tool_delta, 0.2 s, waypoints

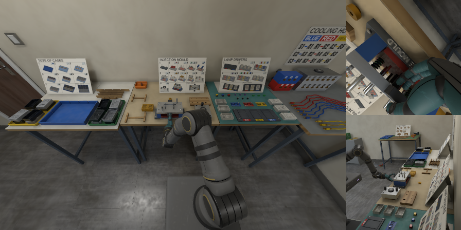R -22 611 549, -2 -50 86, -4 86 50, 33, tips 13 17 104, 20 61 106, 5 64 105. Base. Head 0 48. Camera 674, 0 74 67, 100 0 0

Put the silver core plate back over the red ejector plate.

R499485478500500500502t500500501i500500500m500503501 B500500500 E501501
